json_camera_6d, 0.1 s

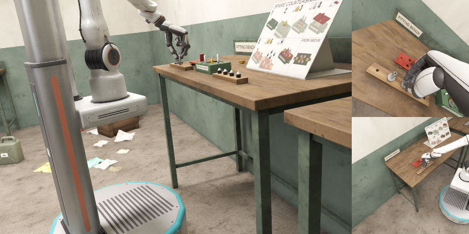R 18 -333 1607, 15 94 29, 95 -22 24, 3, tips 22 53 176, 34 78 178, 9 76 177, -14 58 84, -30 58 75. Base. Camera 1058, -11 -95 -28
{"arm": {"position": [0.018, -0.333, 1.607], "rotation": [-0.289, -0.239, 0.927, 0.945, -0.224, 0.237], "gripper": 0.003, "thumb": [0.022, 0.053, 0.176], "index": [0.034, 0.078, 0.178], "middle": [0.009, 0.076, 0.177], "ring": [-0.014, 0.058, 0.084], "little": [-0.030, 0.058, 0.075]}, "base": [0.000, 0.000, 0.000]}

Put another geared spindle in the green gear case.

{"arm": {"position": [0.018, -0.361, 1.591], "rotation": [-0.272, -0.241, 0.931, 0.950, -0.220, 0.221], "gripper": 0.000, "thumb": [0.023, 0.059, 0.174], "index": [0.033, 0.073, 0.176], "middle": [0.009, 0.073, 0.176], "ring": [-0.015, 0.059, 0.081], "little": [-0.030, 0.059, 0.073]}, "base": [0.000, 0.000, 0.000]}
